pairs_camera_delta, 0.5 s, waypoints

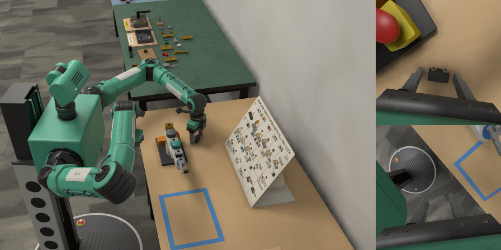R -223 115 1658, 1 80 60, 94 20 -28, 46. L 42 63 2102, 1 80 60, 52 -51 68, 68. Base. Camera 1325, -1 -80 -60

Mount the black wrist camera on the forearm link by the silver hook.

R: position x=+0 y=+0 z=+0 | L: position x=+0 y=-1 z=+0 rotation rx=-0.1 ry=-0.1 rz=+0.1 grip=-63 | base forward=+0 left=+0 turn_left=+0.0
